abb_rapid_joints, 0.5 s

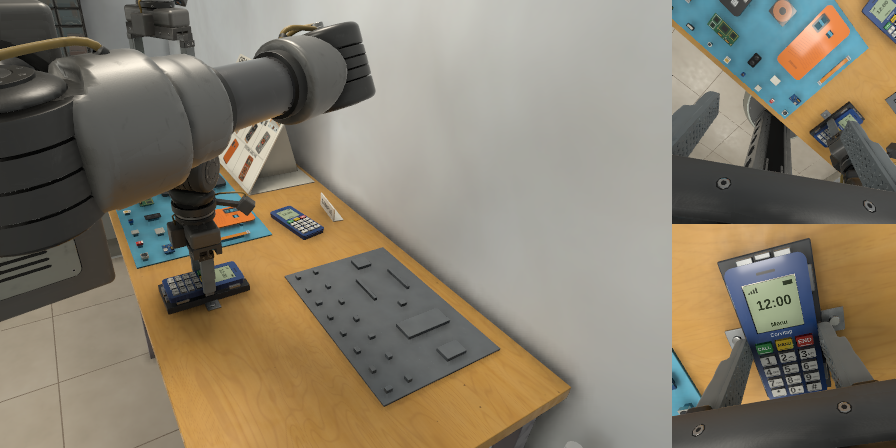R joints 92 -12 -113 118 -68 -9 48, 309 23 886, 1 1 -100, -17 -99 -1, 60. L joints 143 40 -117 134 -69 35 -157, 381 264 1173, 0 0 -100, 39 -92 0, 110. Torso joints 773. Base. Camera 48 -606 1384, 58 64 -51, 76 -65 5
T_ROB_R: MoveAbsJ [92.3,-12.1,-112.7,117.9,-68.3,-9.3,47.7], vmax, fine, tool0;
T_ROB_R: g_MoveTo 59.6;
T_ROB_L: MoveAbsJ [142.9,39.9,-117.0,133.6,-69.4,34.7,-156.8], vmax, fine, tool0;
T_ROB_L: g_MoveTo 110.0;
Set_torso [772.7];
Set_base [0.0,0.0,0.0];

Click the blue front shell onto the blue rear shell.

T_ROB_R: MoveAbsJ [92.3,-12.1,-112.6,118.0,-68.4,-9.3,47.9], vmax, fine, tool0;
T_ROB_R: g_MoveTo 70.2;
T_ROB_L: MoveAbsJ [142.8,39.9,-117.1,133.7,-69.4,34.6,-156.8], vmax, fine, tool0;
Set_base [0.1,0.0,0.0];
